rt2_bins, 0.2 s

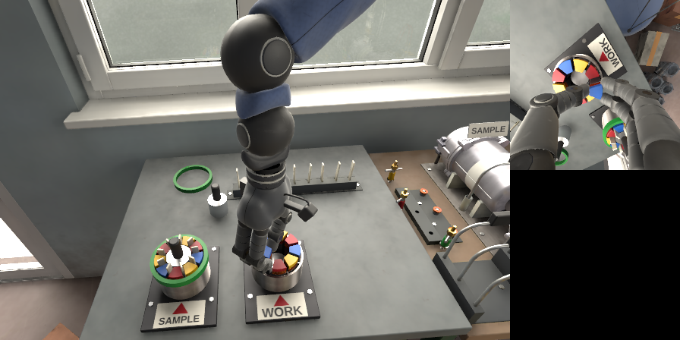R 571 -73 116, -2 3 -100, -37 93 3, 15, tips 0 -19 176, 15 19 178, -15 19 178. Base. Camera 281 110 593, 67 -39 -63, -53 -85 -4

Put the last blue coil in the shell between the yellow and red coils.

0 128 127 113 128 128 128 254 128 128 128 128 128 128 128 128 128 128 128 128
